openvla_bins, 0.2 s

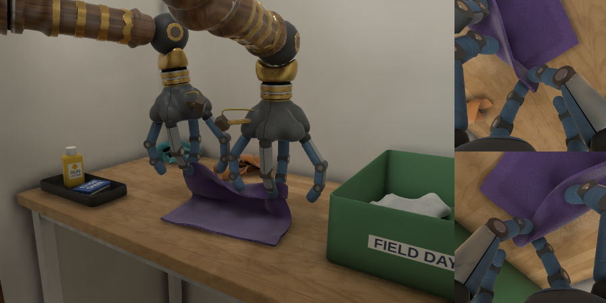R 95 74 767, 2 96 28, 42 -26 87, 4, tips 0 -8 178, 75 0 179, -3 15 179, -75 0 179. L -82 32 843, 13 96 26, -29 29 -91, 2, tips 0 9 178, 70 0 179, -1 -13 179, -70 0 179. Base. Camera 339, 0 -97 -25

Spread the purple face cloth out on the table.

123 135 120 126 127 130 0 128 128 128 128 128 128 128 128 128 128 128 128 121 137 116 132 129 125 0 128 128 128 128 128 128 128 128 128 128 128 128 128 128 128
